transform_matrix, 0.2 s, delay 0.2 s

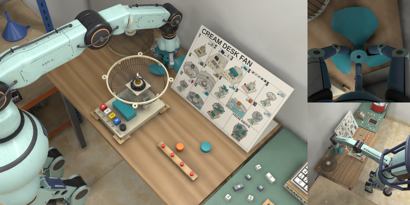R 679 -61 26, 0 0 -100, 49 -87 0, 53, tips 0 -35 136, 30 17 136, -30 17 136. Base. Camera -75 -794 1168, 39 43 -81, 74 -67 0
matrix: 0.869 0.495 0.003 0.679 0.494 -0.869 0.005 -0.061 0.005 -0.003 -1.000 0.026; gripper: 0.053; thumb: 0.000 -0.035 0.136; index: 0.030 0.017 0.136; middle: -0.030 0.017 0.136
base: 0.000 0.000 0.000

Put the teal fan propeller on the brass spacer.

matrix: 0.870 0.492 0.005 0.679 0.492 -0.870 0.004 -0.060 0.006 -0.001 -1.000 0.019; gripper: 0.054; middle: -0.031 0.017 0.136
